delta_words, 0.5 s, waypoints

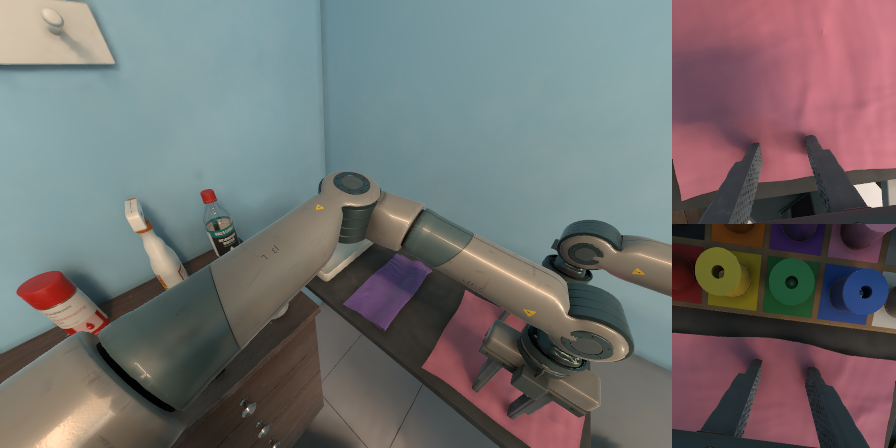R 440 518 300, 0 100 0, 72 1 -69, 49. L 303 518 155, 0 100 0, 73 0 -69, 49. Base. Head 11 36. Camera 1381, 0 58 81, 100 0 0

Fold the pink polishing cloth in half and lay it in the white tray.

R down 3 tipaway 0 close 10 L down 2 away 1 tipaway 0 close 10 B500500500
